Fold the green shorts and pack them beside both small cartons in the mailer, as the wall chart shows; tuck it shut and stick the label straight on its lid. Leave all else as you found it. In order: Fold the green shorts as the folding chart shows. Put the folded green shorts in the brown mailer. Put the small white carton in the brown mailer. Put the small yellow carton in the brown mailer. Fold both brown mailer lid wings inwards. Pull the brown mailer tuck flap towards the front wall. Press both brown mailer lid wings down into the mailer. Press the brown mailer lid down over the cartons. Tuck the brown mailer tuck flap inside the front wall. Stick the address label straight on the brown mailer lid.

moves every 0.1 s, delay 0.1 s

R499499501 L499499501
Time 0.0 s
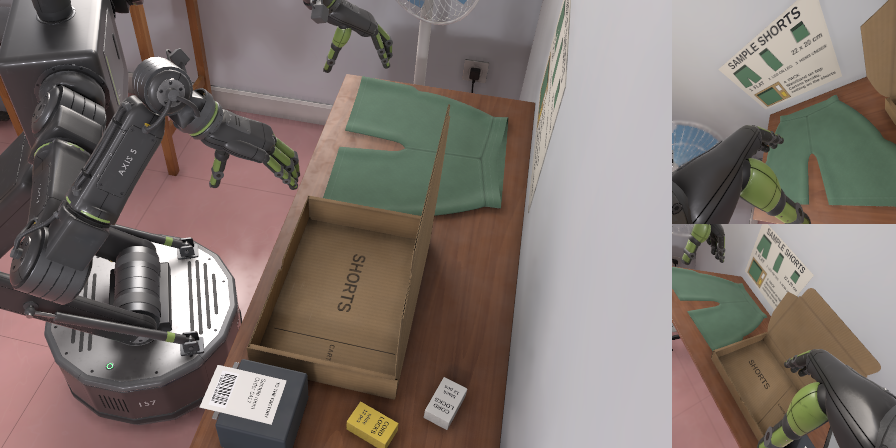C547 R466689454500600500599500517096t515488623i521606624m504606625r487607622l472604602e400689411 L509702548500600499402500483096t515512623i521394624m504394625r487393622l472396602e445682606

R499496501 L499497501
R499491501e499493500 L499491501e500492499
R498484501e498486500 L498484501e500484499
R498477501e500481500 L498477501e500479499
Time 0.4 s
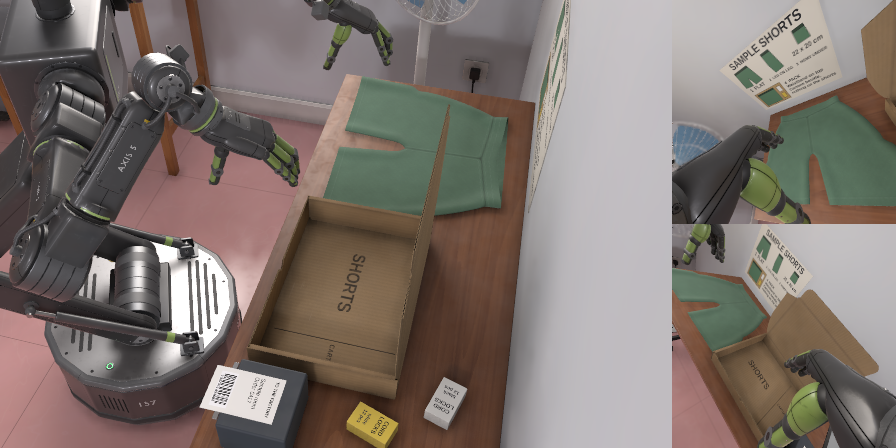C547 R466687454500600500599500517096t515488623i521606624m504606625r487607622l472604602e400688411 L509700548500600499402500483096t515512623i521394624m504394625r487393622l472396602e445680606

R499474501e502479500 L499475501e500478497
R499475501e501479500 L499475500e500478497
R499479501e499480500 L499478501e500479498
R499479501e499481500 L499478501e500479499
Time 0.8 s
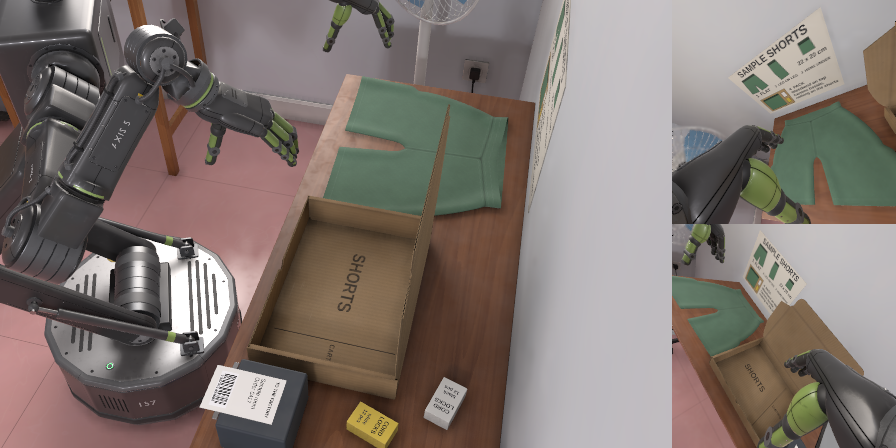C547 R466675454500600500599500516096t515488623i521606624m504606625r487607622l472604602e400676411 L509688548500600499402500483096t515512623i521394624m504394625r487393622l472396602e445668605

R499479501e499481500 L499479501e500480499
R498479501e499481500 L498480501e500480499
R498480501e499482500 L498480501e500481499
R499480501e499482500 L499480501e500482499
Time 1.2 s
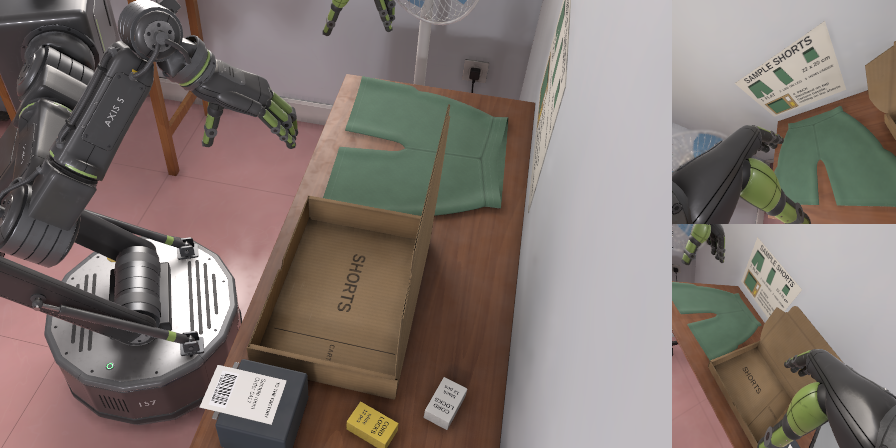C547 R466666454500600500599500517096t515488623i521606624m504606625r487607622l472604602e400667411 L509680548500600499402500483096t515512623i521394624m504394625r487393622l472396602e445660605

R499481501e498482500 L499481501e500481499
R499485501e496484499 L499485501e500483500
R498491501e496491499 L498492501e500491500
hold
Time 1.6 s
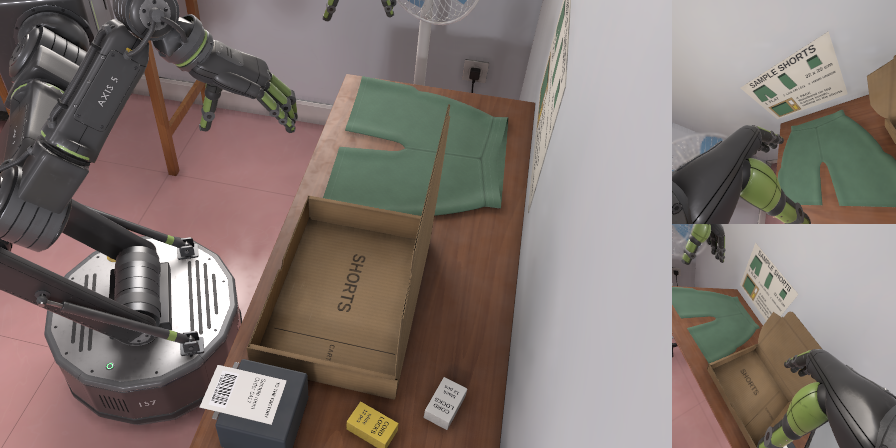C547 R466660454500600500599500517096t515488623i521606624m504606625r487607622l472604602e399660411 L509673548500600499402500483096t515512623i521394624m504394625r487393622l472396602e445653606

hold
hold
R499498501
Lt500499500i500501500m500501500r500501500l500501500
L500502503500502500500t500496501i500502501
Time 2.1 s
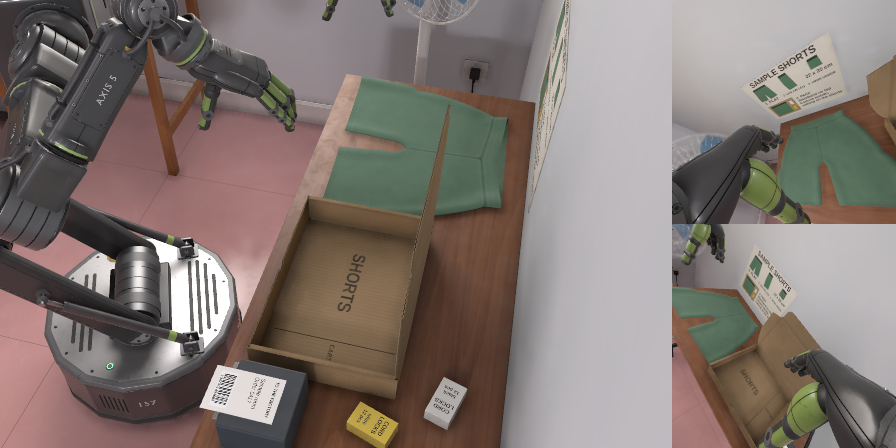C547 R466660454500600500599500517096t515488623i521606624m504606625r487607622l472604602e399660411 L509674548500600499402500483096t515512623i521394624m504394625r487393622l472396602e445653606

L501506506500504500500t500498501i500502501m500503500r500503500l500501501
L501511508500505500500l500503502
L502514510500507500500t500498501i500503501m500502500r500502500l500500501
L503516511500508500500t500495501i500501500r500503500l500502501
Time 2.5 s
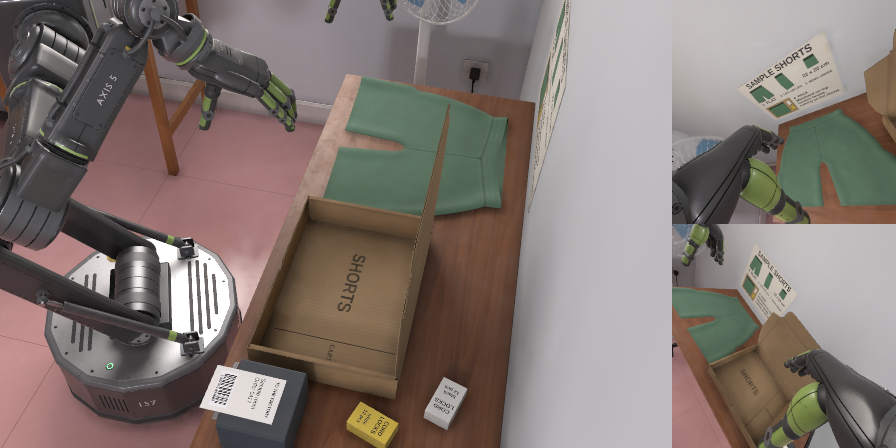C547 R466660454500600500599500517096t515488623i521606624m504606625r487607622l472604602e400660411 L509678551500600500401500489096t515510624i521397625m504397625r488396622l472398604e445657610

L503519513500509500500t500498500i500499500m500501500r500501500l500501500
L504522514500511499500t500497500i500502500m500505500r500504500l500503501
L505523515499512499500t500496500i500500499m500505500r500505500l500502501
L505525516499512500500t500495500i500500499m500505500r500505500l500501501
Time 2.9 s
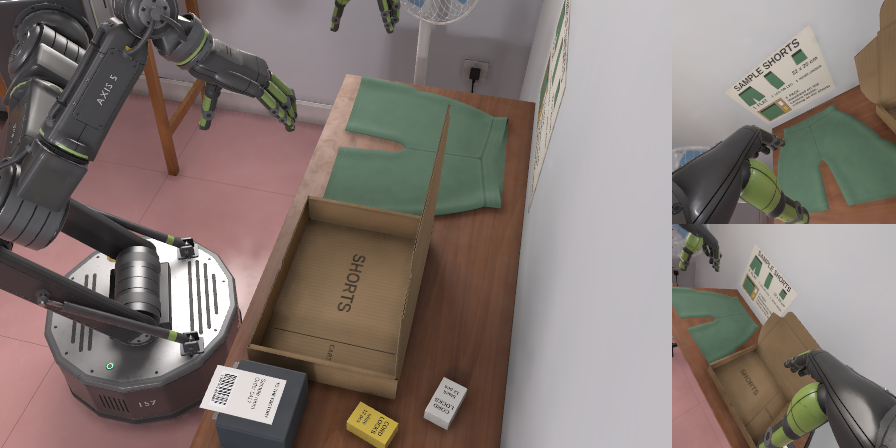C547 R466660454500600500599500517096t515488623i521606624m504606625r487607622l472604602e399660411 L512687556500600500400500505089t515505624i521402627m504400625r488400622l473404606e443665618

L505526517500513500500t500496500i500500499m500505500r500505500l500502501
L505527517500514500500t500496500i500503498m500505500r500505500l500503501
L505527517500513500500t500496500i500496499m500505500r500505500e493515514
L505528517500513500500t500496500i500490497m500505500r500505500l500503501e493512513
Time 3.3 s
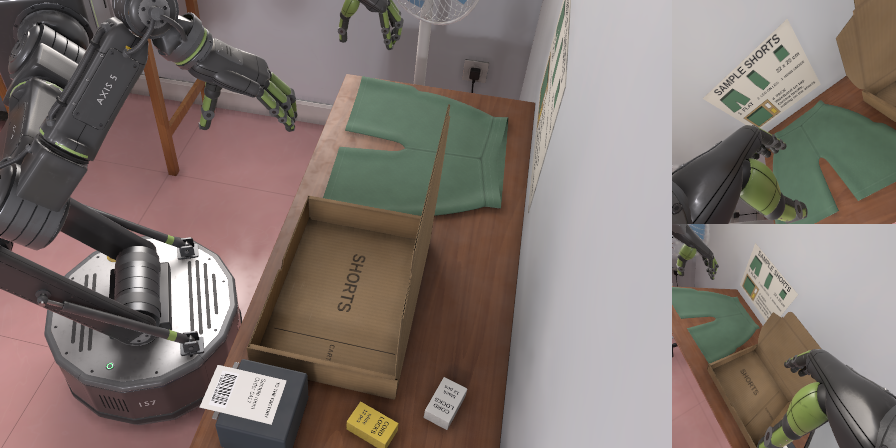C547 R466660454500600500599500517096t515488623i521606624m504606625r487607622l472604602e399660411 L514698562500600500403500522079t515500625i521406628m504405625r488406622l473406607e441671623

L505527517500513500500t500496500m500505500r500505500l500504501
L505526516500513500500t500496500m500505500r500505500l500505501
L505525516500513500500t500496500m500505500r500505500l500506501
L505523515500512499500t500496500m500505500r500505500
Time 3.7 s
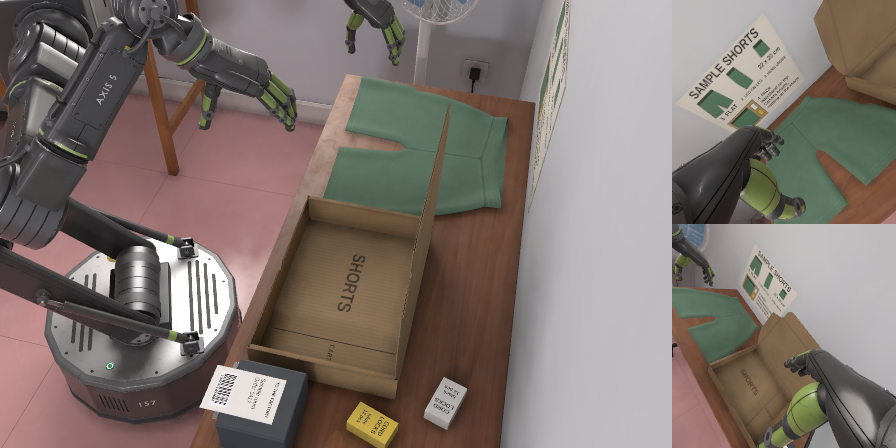C547 R466660454500600500599500517096t515488623i521606624m504606625r487607622l472604602e399660411 L517712570500600500410500544075t515495625i521396625m504412625r488413622l473412609e437678629

L504521514500510499500t499496500m500505500r500505500l500504500
L503519512500509500500t499496500m500505500r500504500
L502517510500508500500t500497500m500504500r500503500l500503500
L502513508500507500500t500497500m500503500r500502500
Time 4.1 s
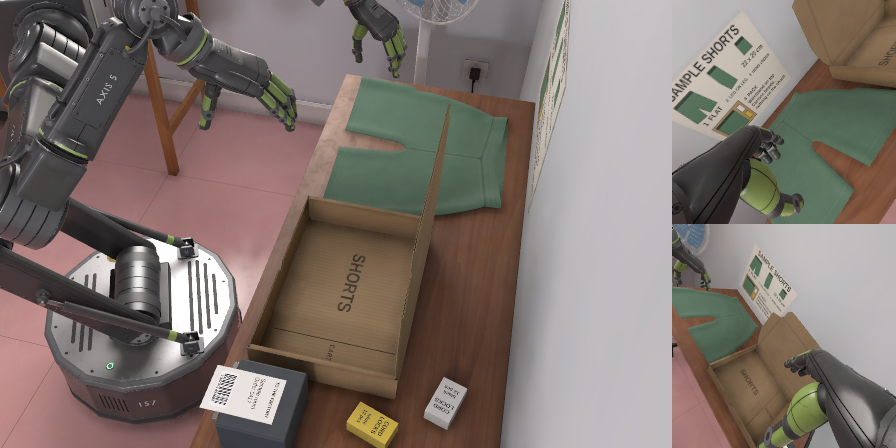C547 R466660454500600500599500517096t515488623i521606624m504606625r487607622l472604602e399660410 L519722576500600500418500557067t515490625i521396625m504419625r488418622l473417609e436682629

L502510507499506500500t500497500l500501500
L501506505t500496500i500506502r500496500l500495500
L499502503500501499500t500501500i500504501r499500500l500497500
Lt500499500i500513500r500501500l500501500
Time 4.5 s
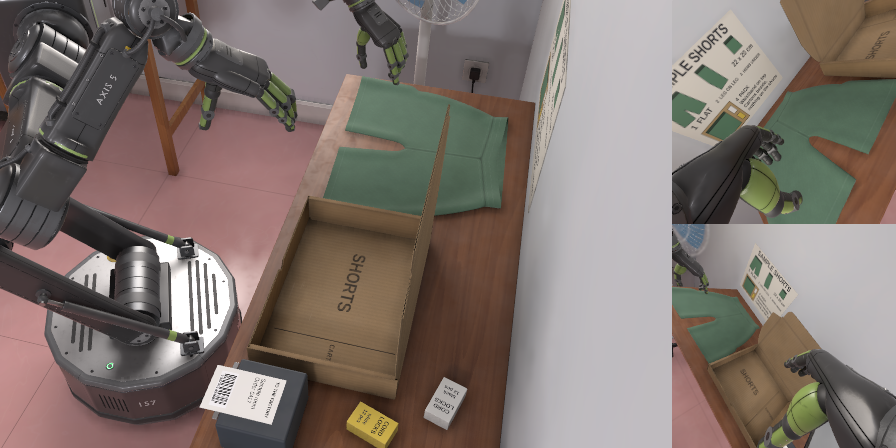C547 R466660454500600500599500517096t515488623i521606624m504606625r487607622l472604602e399660411 L521726578500600499422500563061t515486625i521399626m504421625r488418622l473415609e435684629

hold
Li500509499
Li500511500
Lt501489499i500505501m500503500
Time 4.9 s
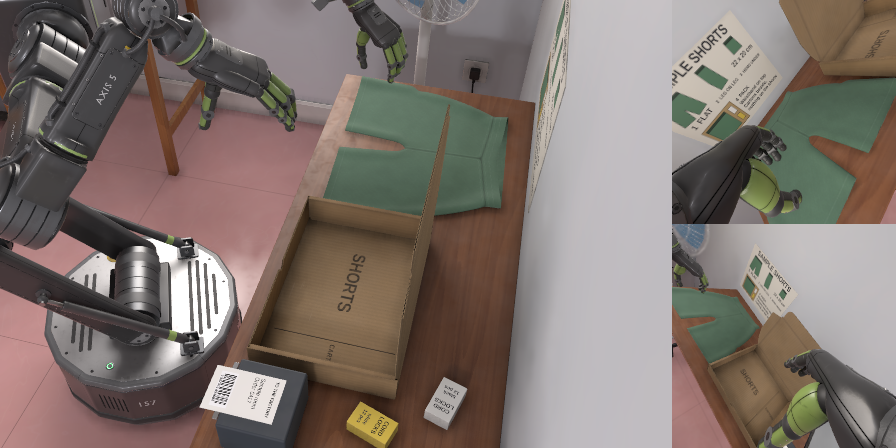C547 R466660454500600500599500516096t515488623i521606624m504606625r487607622l472604602e399660411 L520726578501600500422501563055t515486625i521412625m504421625r488420622l473418609e435684629

L498497501t500500499i500501500m499500500
Lt500502500i500503500m500499500
hold
hold
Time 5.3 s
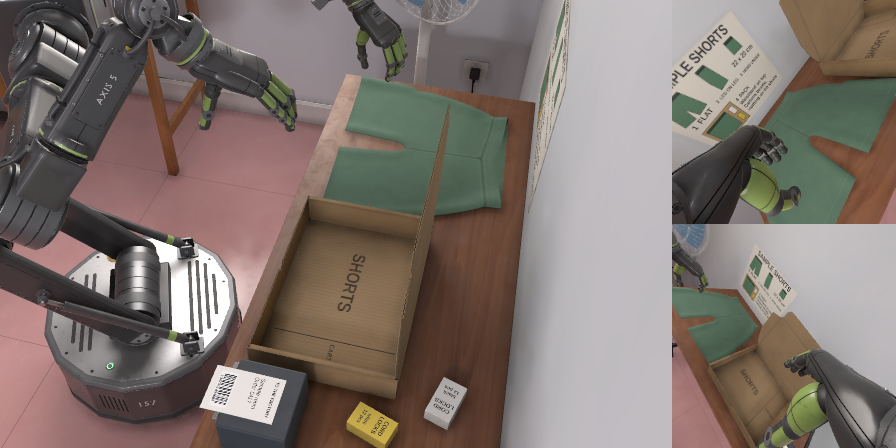C547 R466660454500600500599500517096t515488623i521606624m504606625r487607622l472604602e399660410 L520726578501600500422501563050t515485624i521418626m504421625r488420622l473418609e435684629

hold
R499500500
R499501500500501500500
R499503499
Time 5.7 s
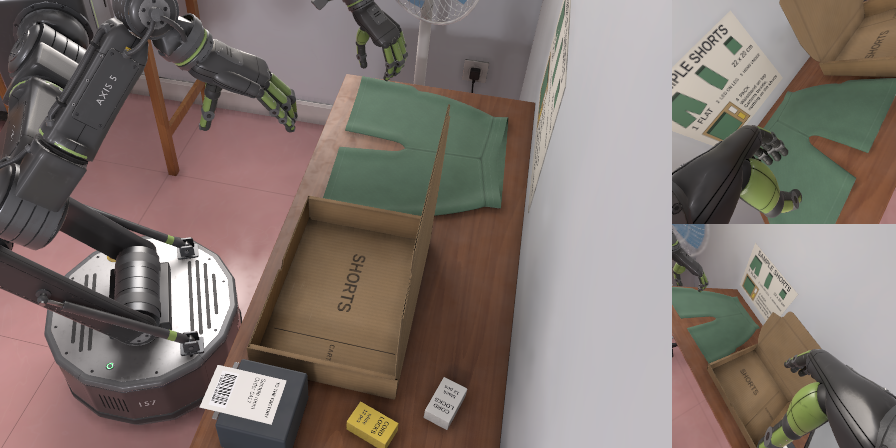C547 R466661454500600500599500516096t515488623i521606624m504606625r487607622l472604602e399660410 L520726578501600500422501563050t515486624i520420626m504420625r488420622l473418609e435684629

R500506497500502501500
R500508496500502501500
R500510496500502501500e498509500 Le501500499
R501513496501503501500e497511500
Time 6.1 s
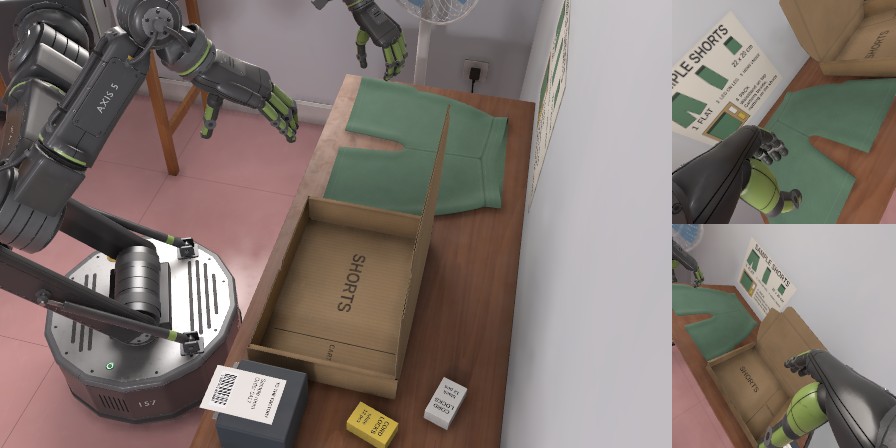C547 R466664452498600501599502514096t515488623i521606624m504606625r487607622l472604602e398662410 L520726578501600500422501563050t515486624i520420626m504420625r488420622l473418609e435684629

R501515496501503502500e496510500
R501518496501503502500e497510501
R501520497501503502500e497513501
R501523498501503502500e496515501
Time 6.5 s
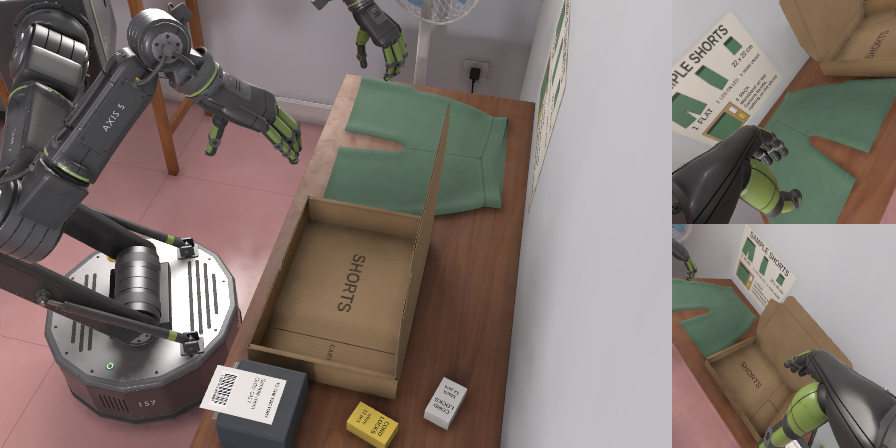C547 R467673450495600503600505508096t515488623i521606624m504606625r487607622l472604602e396668410 L520726578501600500422501563050t515486624i520420626m504420625r488420622l473418609e435684629

R502524499502503503500e499517502
R502526502502502503500e498519502
R502528505502501502500e500519504
R502530509502500503500e501521504
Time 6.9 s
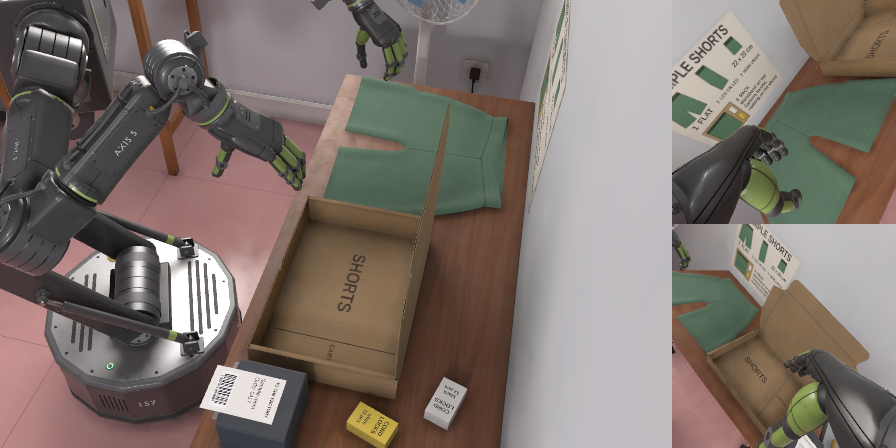C547 R469686450490599506599509506096t515488623i521606624m504606625r487607622l472604602e395676411 L520725578501600500422501563050t515486624i520420626m504420625r488420622l473418609e435684629

R503531512503500503500e504522506
R503531516503499502500e504522507
R503530521503497502500e506523508
R503529526503496502500e510523510
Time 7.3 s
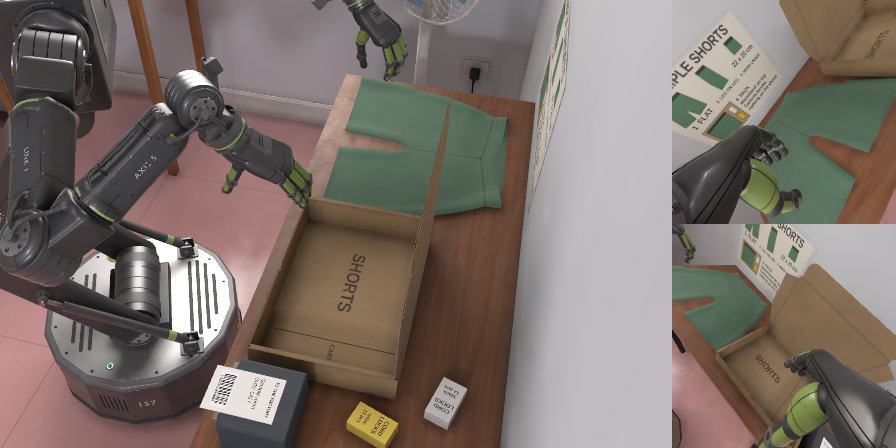C547 R470699456486599509599513508096t515488623i521606624m504606625r487607622l472604602e396683413 L520726578501600500422501563050t515486624i520420626m504420625r488420622l473418609e435684629

R503529531503495502500e512523511
R503527535503494501500e513522512
R502525538502492500500e515522514
R501522542502491500500e517521515
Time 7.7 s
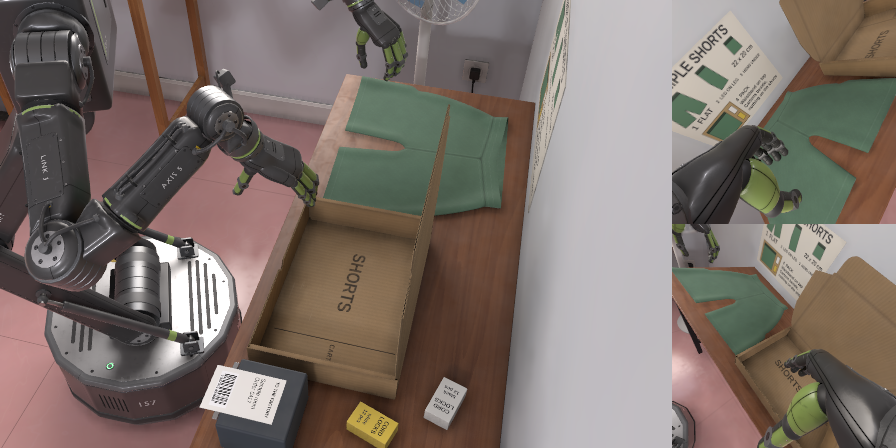C547 R472713472482598512597515519096t515488623i521606624m504606625r487607622l472604602e403696420 L520726578501600500422501563050t515486624i520420626m504420625r488420622l473418609e435684629

R500519545503490499500e519519517
R499516547502490499500e520517517
R497514548501489498500e522514517
R495511549501488497500e522512517
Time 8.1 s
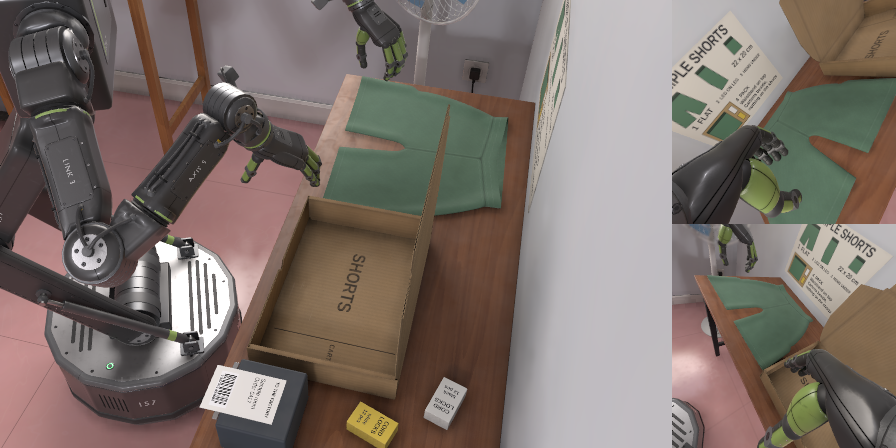C547 R472721493482598511593514534096t515488623i521606624m504606625r487607622l472604602e413703427 L520726578501600500422501563050t515486624i520420626m504420625r488420622l473418609e435684629

R493508548501488497500e522510518
R491505546501488497500e522507518
R489504545501487496500e521505518
R488503542500487495500e521503518
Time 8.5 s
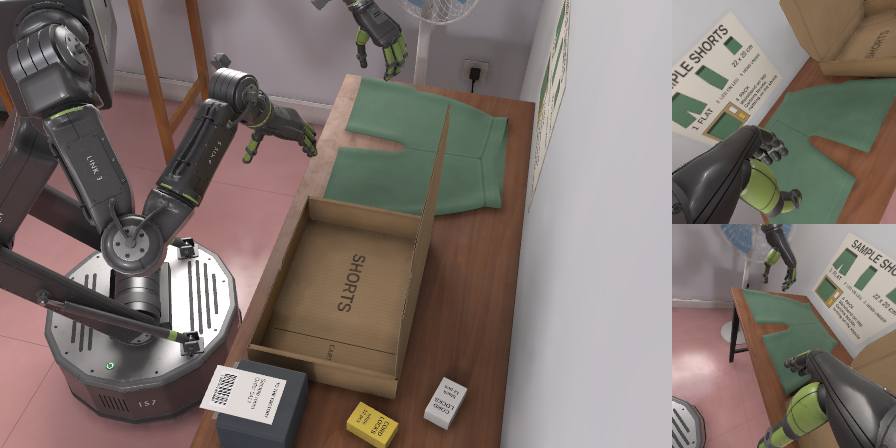C547 R470724511484598509586510550096t515488623i521606624m504606625r487607622l472604602e420706433 L520726578501600500422501563050t515486624i520420626m504420625r488420622l473418609e435684629

R487502539499488495500e521501517
R486501536499489496500e521500517
R486500533500489496500e518499516
R486500529499489495500e516498514
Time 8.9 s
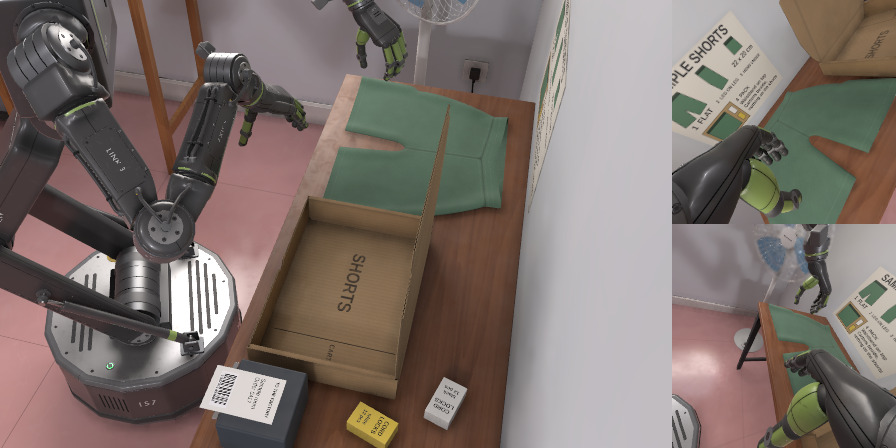C547 R464725528489599505576505565096t515488623i521606624m504606625r487607622l472604602e430706441 L520726578501600500422501563050t515486624i520420626m504420625r488420622l473418609e435684629

R486500525499490495500e515497513
R487501521499492496500e514496511
R488501517499493497500e512496510
R490500515499493497500e510496509
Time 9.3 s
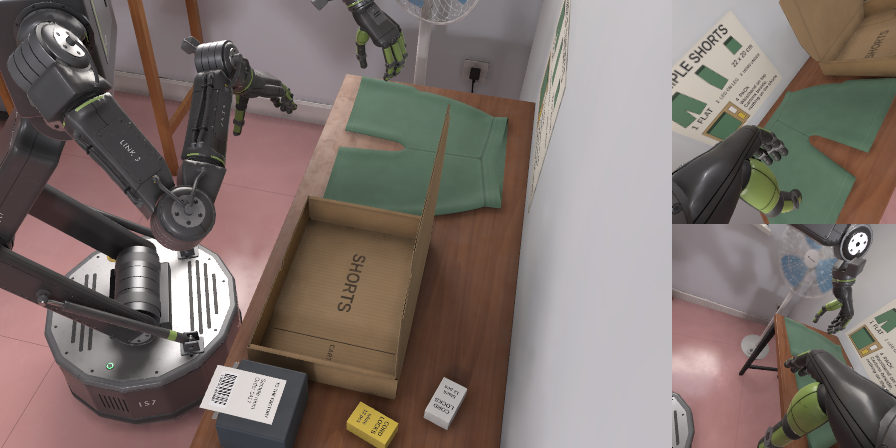C547 R459726539496600502565501576096t515488623i521606624m504606625r487607622l472604602e438705448 L520726578501600500422501563050t515486624i520420626m504420625r488420622l473418609e435684629

R491500512499494497500e508496508
R492500509499495498500e507497506
R494499507500497499500e505498504
R496499504500498499500e503499503
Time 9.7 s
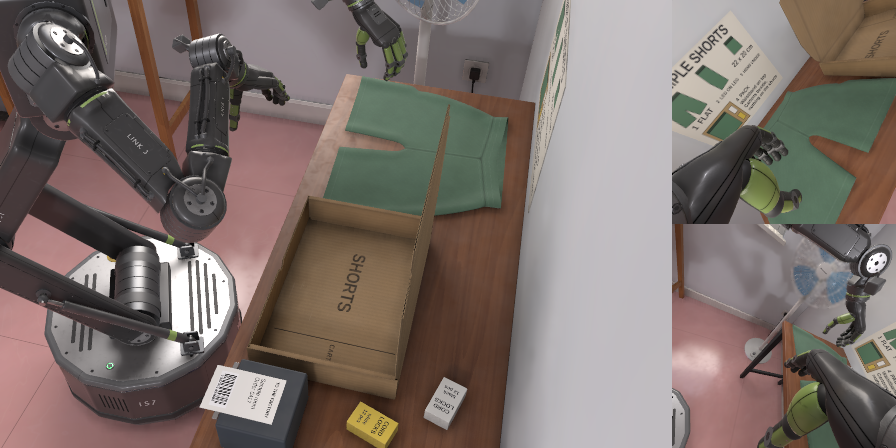C547 R456726543499600500560500580096t515488623i521606624m504606625r487607622l472604602e440704451 L520726578501600500422501563050t515486624i520420626m504420625r488420622l473418609e435684629

R498499502e501499501
hold
hold
hold
hold
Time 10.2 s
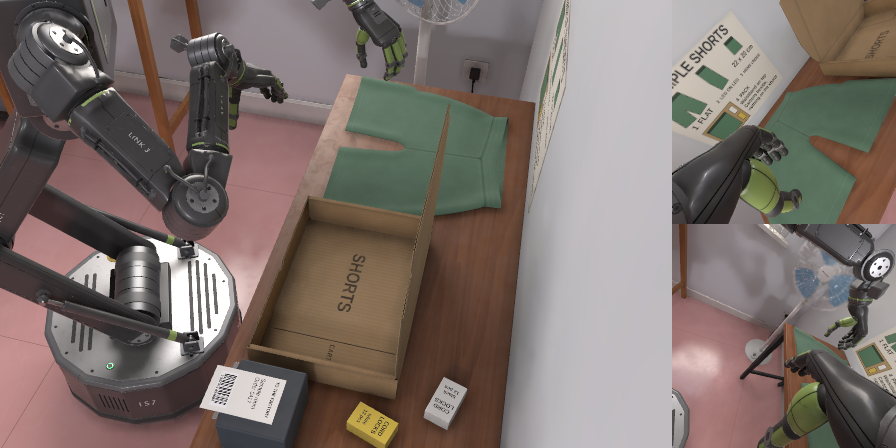C547 R456726544500600500559500581096t515488623i521606624m504606625r487607622l472604602e441703452 L520726578501600500422501563050t515486624i520420626m504420625r488420622l473418609e435683629

hold
R498498500
hold
hold
R499499500
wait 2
B506500494
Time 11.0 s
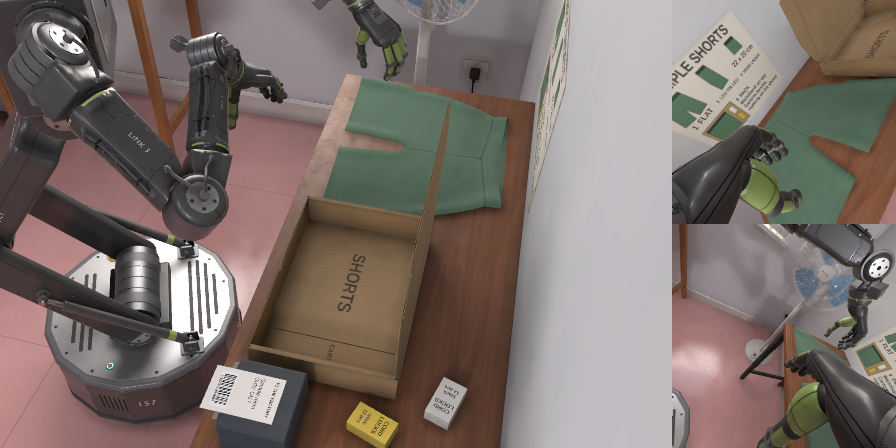C547 R455726544500600500559500581096t515488623i521606624m504606625r487607622l472604602e441703452 L520726578501600500422501563050t515486624i520420626m504420625r488420622l473418609e435683629

B516500483
B526500471
B536500462
B544500454
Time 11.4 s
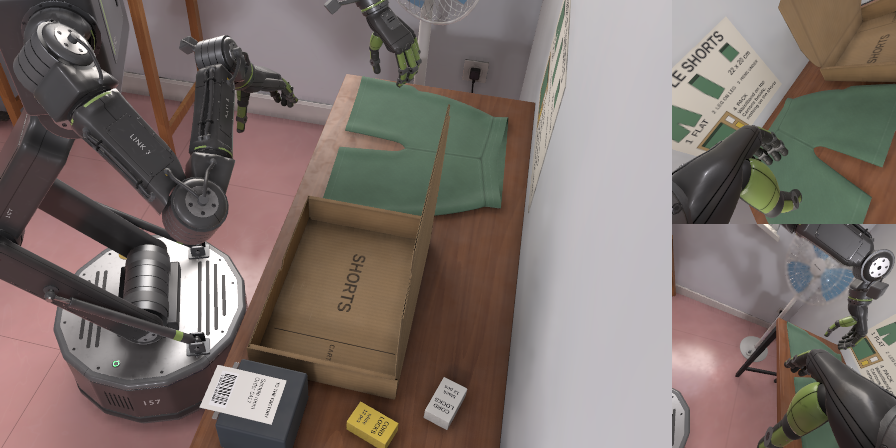C547 R465726538500600500565500576096t515488623i521606624m504606625r487607622l472604602e444703448 L532725568501600500427501569050t515486624i520420626m504420625r488420622l473418609e452683625

B548500448
B550499446
B550499446
B548499448
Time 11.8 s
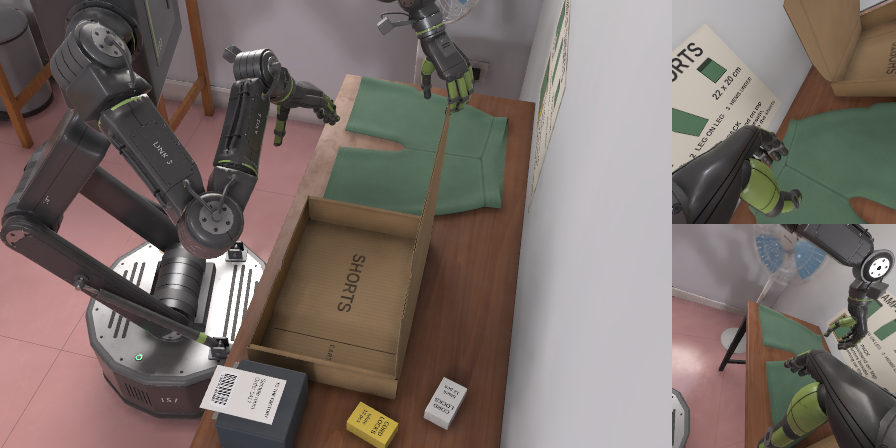C547 R484726527500600500575500566096t515488623i521606624m504606625r487607622l472604602e448703441 L555726547500600499438501578050t515486624i520420626m504420625r488420622l473418609e478683616

B543499453
B536500462
B526500472
L497498502500500500500 B516500482
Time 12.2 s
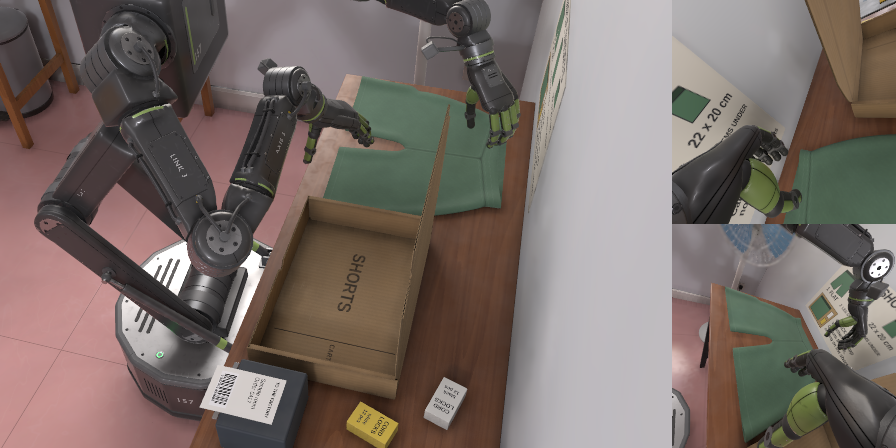C547 R500726513500600500584500554096t515488623i521606624m504606625r487607622l472604602e453703432 L573726522500600500450500587050t515486624i520420626m504420625r488420622l473418609e511683600

L496497502
hold
hold
hold
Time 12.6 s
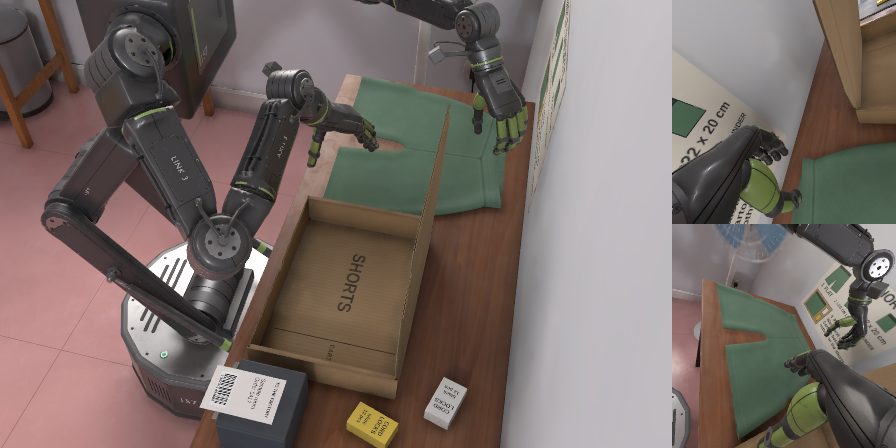C547 R499726512500600500585500553096t515488623i521606624m504606625r487607622l472604602e453703431 L572725520500600500451500587050t515486624i520420626m504420625r488420622l473418609e513683599

hold
hold
hold
hold
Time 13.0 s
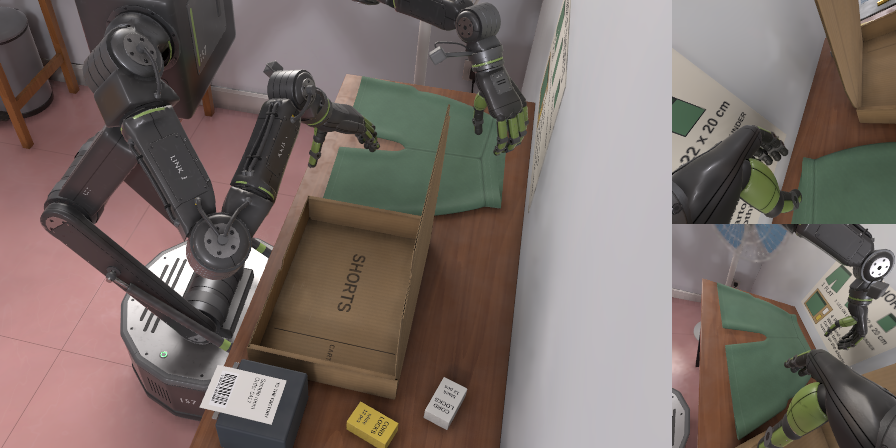C547 R500726511500600500585500553096t515488623i521606624m504606625r487607622l472604602e453703431 L573726520500600500451500587050t515486624i520420626m504420625r488420622l473418609e513683598

hold
hold
R500500501t500501500r500497500l500498501 L500502500
R500502502t500507502i500496501m500498500r500494500l500496502 L500504499
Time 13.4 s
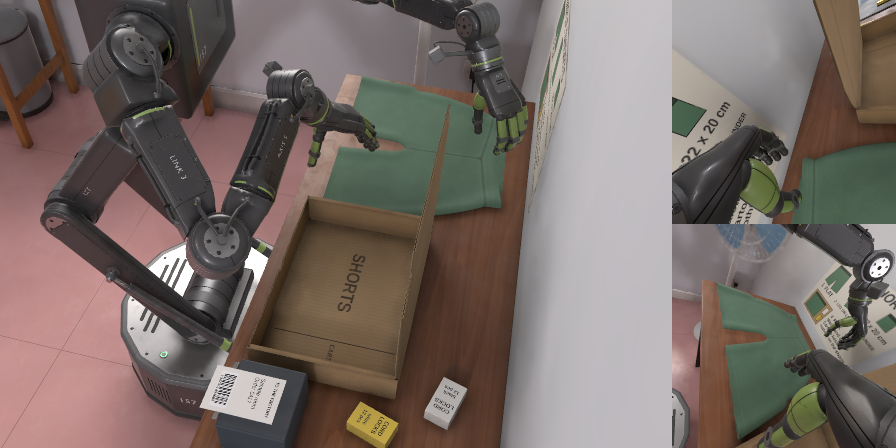C547 R500726512500600500585500553096t515488623i521606624m504606625r487606622l472604603e453703431 L573726520500600500451500587050t515486624i520420626m504420625r488420622l473418609e513684598

R500503502t500504501m500495500r500496500l500498501 L500506498
R499504502t500506501i500493501m500495500r500495500l500499501 L500508498t500501500l500499500
R499506502m500495500r500496500 L500510498
R500507503t500505500i500495500m500495500r500495500l500495503 L500510497i501499500m500499500r500499500
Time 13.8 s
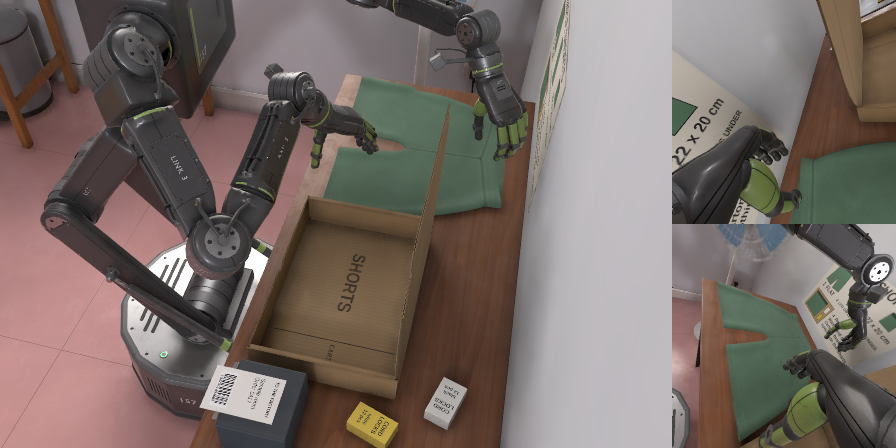C547 R500729512500600500585500553089t515495625i521598626m504601625r488599622l472601604e452704432 L574730519500600500451500587051t515486624i520420626m504420625r488420622l473417609e513685596

R500508503t500504500i500496500m500495500r500496500l500498501 L501511497
R500509502t500504500i500496500m500495500r500495500l500497501 L501513497t500501500i500499500m500499500l500499500
R499511501t500504500i500496500m500495500r500496500l500498501 L501514497
R498513501t500504500i500496500m500495500r500495500l501494503 L501514497t500501500m500499500r500499500
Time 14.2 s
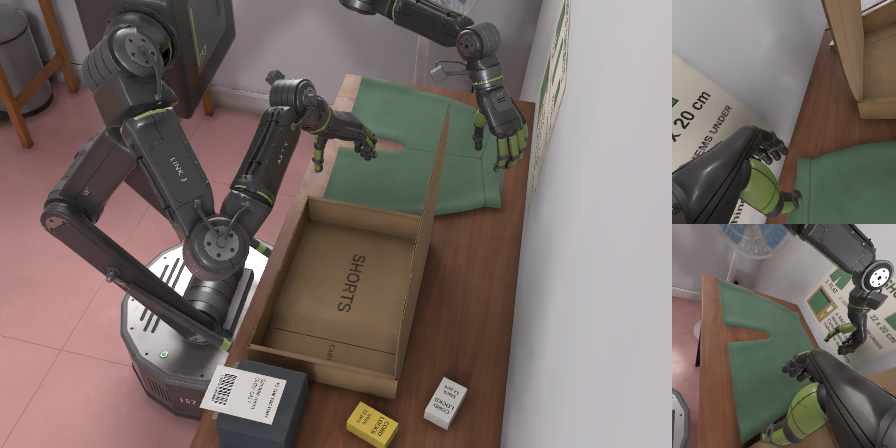C547 R501732513500600500585500553079t515500625i521593626m504595625r488594622l472598606e451706432 L574735517500600500451500587052t515487624i521419626m504419625r488419622l473416609e512687594

R499515500t500504500i500496500m500495500r500496500l501493503 L501514498
R499517499t500504500i500496500m500495500r500495500l501492503 L500514498t500501500i500499500m500499500r500499500l500499500
R498519499t500504500i500496500m500495500r500495500l500497501 L500515498
R497519499t500503500i500496500m500495500r500495500l500495500 L500515499t500501500m500499500r500499500
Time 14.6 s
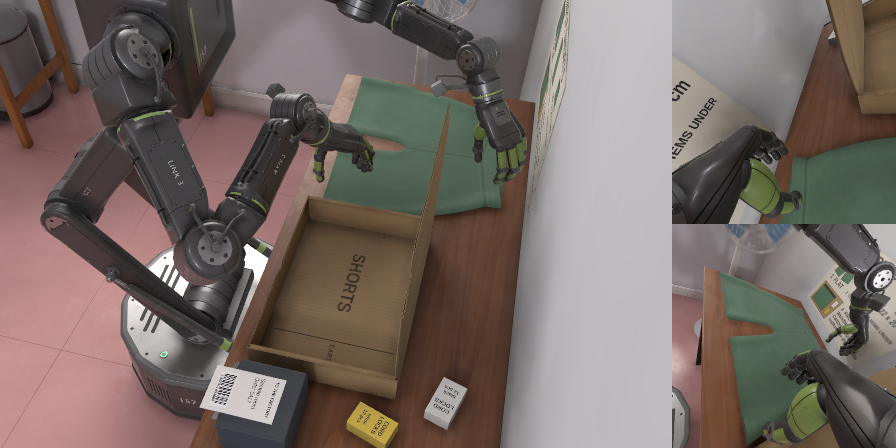C547 R500740513500600500584500554069t515505625i521588626m504589625r488588622l473590609e448708432 L575742516500600500451500587054t515487624i521419626m504419625r488418622l472415609e511689591

R497518499t500503500i500496500m500495500r500495500l500497500 L500514500
R498517500t500503500i500496500m500496500r500497500l499499499 L499513500
R498515501t500504500l499502499 L499513501
R498514500l499502498 L499512501
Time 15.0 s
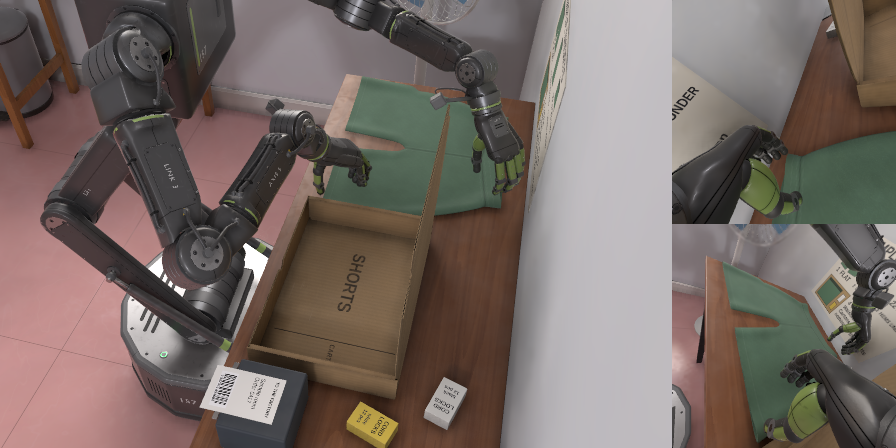C547 R499749512500600500584500554059t515509625i521583626m504583625r488583622l473582611e443711432 L575750515500600500451500587055t515488624i521418626m504418625r488417622l472415609e509693587

R499512500t500510500i500495500m500497500 L499511501
R499511501t500499500i500500499m500499500l499503498 L499509501
R499510501t500499500i500501500l500501499 L498508501
R499508500m500501500 L498507501
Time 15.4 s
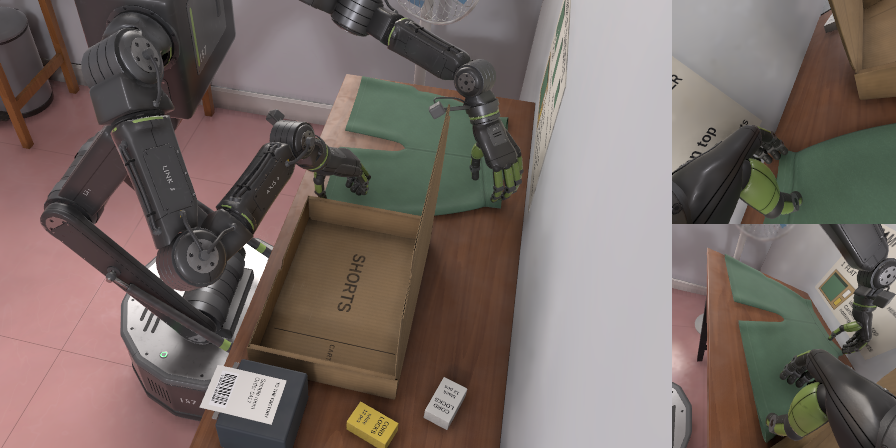C547 R499754512500600500584500554053t515513625i521581625m504581625r488583622l472585609e441713432 L575754516500600500451500587055t515488624i521418626m504418625r488417622l472415609e509694586

R499506500 L499506501
R499504501 L500504500
R499502501
hold
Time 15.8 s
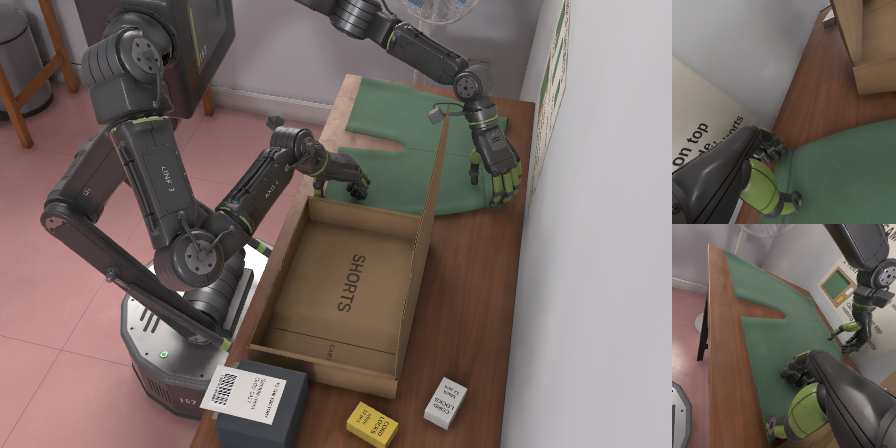C547 R499757512500600500584500554056t515511625i521583626m504582625r488583622l473584609e440714433 L575757515500600500451500587055t515488624i521418626m504418625r488417622l472415609e508695585

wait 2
R500500501 L499500501
R500501501 L499501501
R499502501 L498502501
R499502500 L498502501
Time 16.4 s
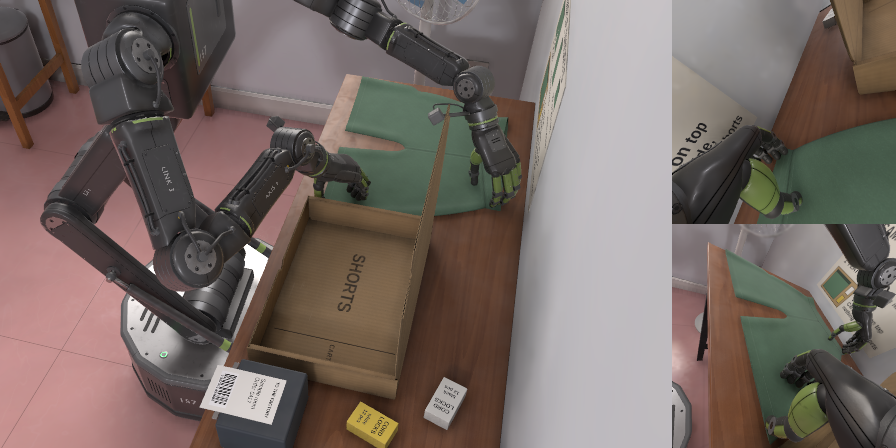C547 R499758512500600500584500554056t515511625i521583626m504582625r488583622l473584609e440714433 L575757515500600500451500587055t515488624i521418626m504418625r488417622l472415609e508695584

Li500499500
hold
Lt501501500
hold
Rt500500499
Rm500501500 L499502501i501499499
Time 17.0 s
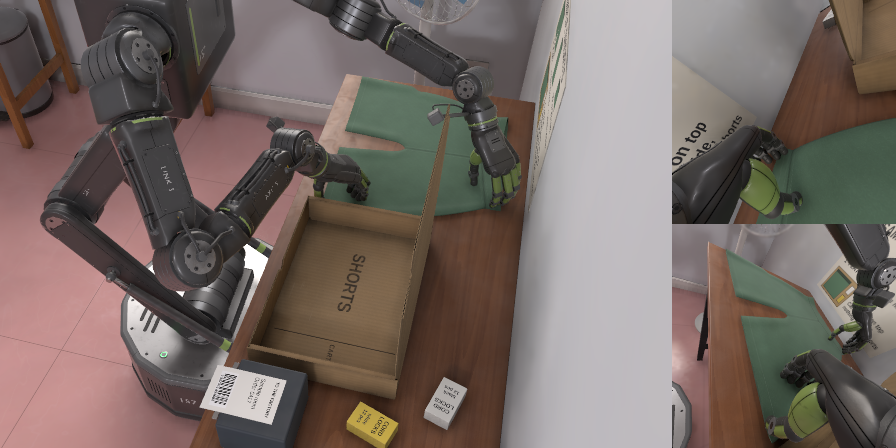C547 R499758512500600500584500554056t515511624i521583626m504582625r488583622l473584609e440714433 L575758515501600499451501587055t515489624i521418626m504418625r488417622l472415609e508695584

R499502501
L499503501
R499502500 Li500499500m499499501
Rt500501501 Lm499498501
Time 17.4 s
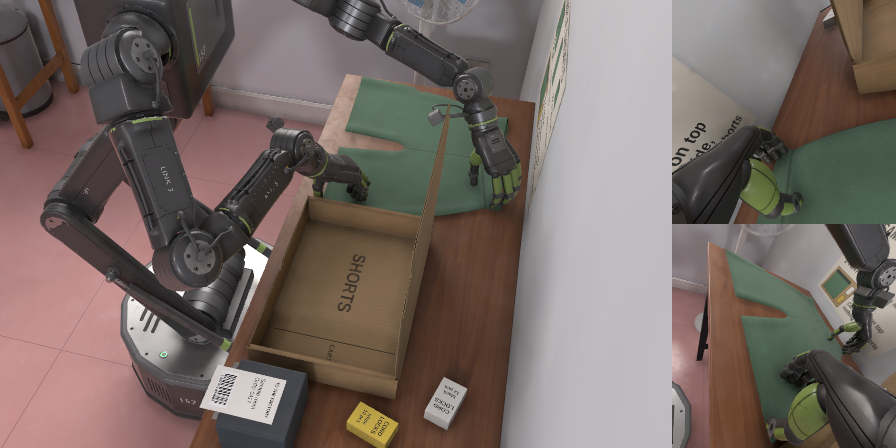C547 R499758512500600500584500554056t515511624i521583626m504582625r488583622l473584609e440714433 L576758515501600499451501587056t515489624i521418625m504419625r488417622l472415609e508695584

Li500499501
Ri500499500m499501501
Lm500497501
Ri501500500r500497500l500497500 Lt500499500m500499501r500504500l500504500
Rt500508500i500497500m500498500r500494500l500495500 Lt500492500i499504500m500501501r500506500l500506500
Rt501515498i500493499m501496499 L498502502t501485499i499507500m500503500
Rt501520497i500490499m501495499l500497500 Lt501481498i499510499m500505500l500503500
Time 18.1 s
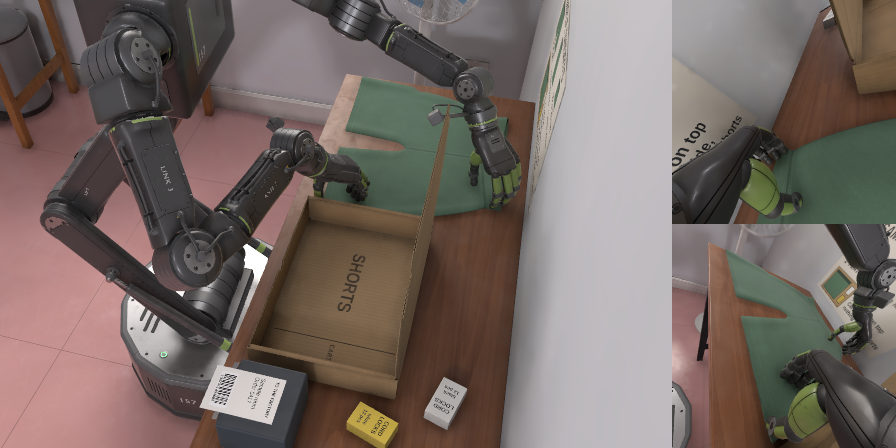C547 R499758512500600500584500554055t515512625i521582626m503582625r488580622l473581609e440714433 L576758515501600499451501587055t515489624i521418626m504419625r488421622l472419609e508695583

Rt501514498i500492499m500494499r500496500l500496500 Lt501487498i500508499m500506499r500504500l500504500
Rt500505500m500495500r500495500l500495500 L499502502t500495499i500506499m500506500r500506500l500506500
Rt500499501m500495500r500494500l500494500 Lm500505500r500507500l500507500
Rt500497501i500498500r500495500l500495500 Lt499503501i500502500r500505500
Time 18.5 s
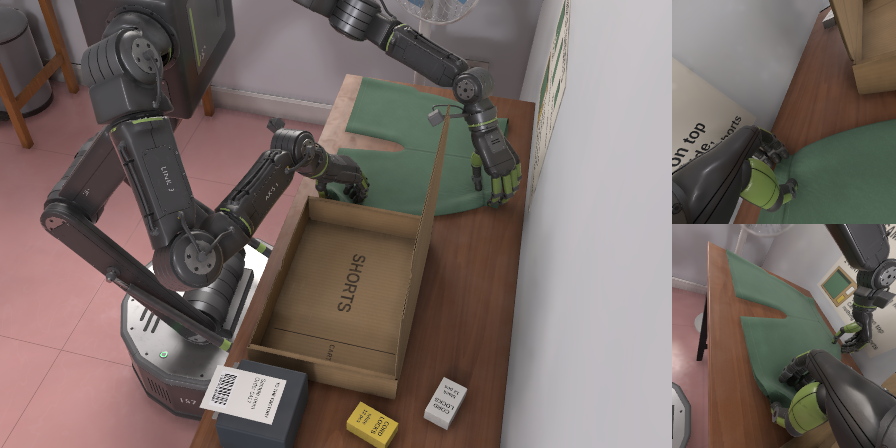C547 R499758512500600500584500554031t516529623i521573625m504576625r488574622l473575609e440714433 L575758515501600499451501587030t516472623i521427625m504426624r488427622l472426609e508695584

Rt500496501m500497500 Lr500503500l500503500
Rt500494501i500501500m500500501r500501500l500501500 Lt500505501i500499501m500499501r500499500l500499500
R498501500t499490502i500504501m500502501r500506500l500506501 Lt500508501i500496501m500496501r500494500l500494500
Rt499488501i500506500m500504500r500508500l500508500 Lt500510501i500494501m500494501r500491500l500490500
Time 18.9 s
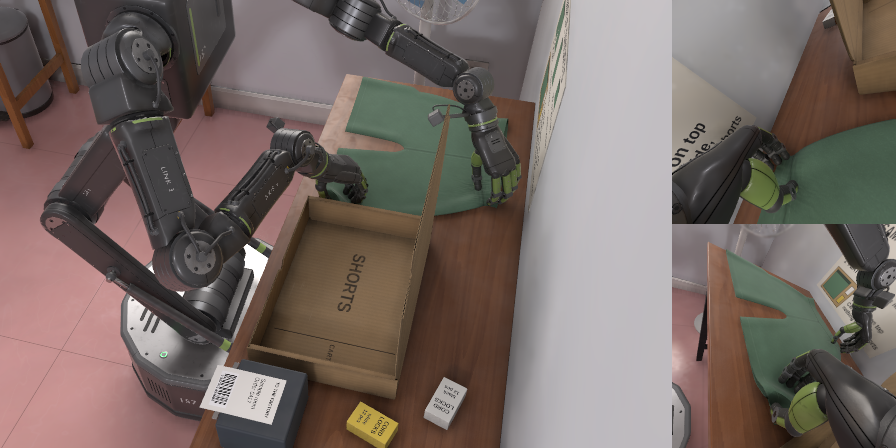C547 R499758512500600500584500554034t515525624i521574625m504575625r488572622l473574609e440714433 L575758515500600499451501587034t515476624i521428625m504427625r488429622l472427609e508695584

R499501500t500489501i500505501m500504500r500507500l500507500 Lt499509501i500494500m500494501r500492500
Rt500491500i500503500m500503500 Lt499508501i501494500m500494501
Rt500493500m500502500 Lt500506500
Lt500505500m500495501
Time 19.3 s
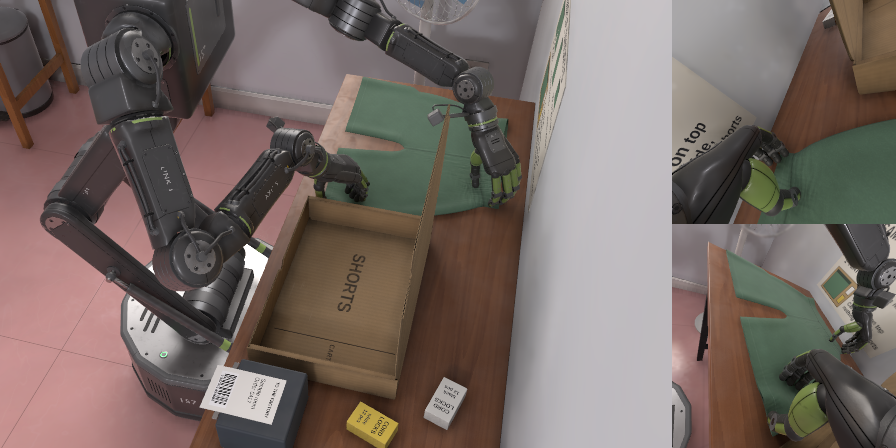C547 R499758512500600500584500554048t515515624i521578625m504578625r488579622l472581609e440714433 L575758515500600499451501587046t515484625i521421625m504423625r488421622l472419609e508695584

Rt500499500r500496500l500496500 Lt500502500i500500499m500497501r500502500l500502500
Rt500508500i500497500m500499500r500494500l500494500 Lt500499500m500498501r500505500l500504500
Rt501516498i500493499m500496499 Lt501491499i500504500m500501500r500506500l500505500
Rt502523496i500489499m500494499 Lt501484498i499507500m500503500
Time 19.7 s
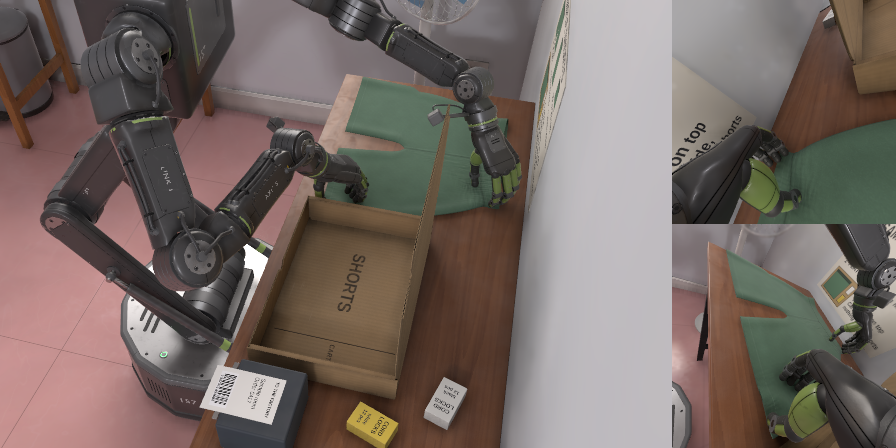C547 R499758512500600500584500554045t515517624i521577625m504578625r488575622l472576609e440714433 L575758515501600499451501587047t515485624i521421625m504423625r488424622l472422609e508695584

Rt502521495i500489498m500494499r500498500l500498500 Lt502478495i499511499m500505499l500502500
Rt501512498m500494500r500496500l500496500 Lt502478494i500513498m500507499r500503500l500503500
Rt500501501i500495500r500494500l500494500 Lt501489498i500508499m500506500r500504500l500505500
Rt499496502i500498501r500496500l500496500 Lt499499501m500504501r500505500l500506500
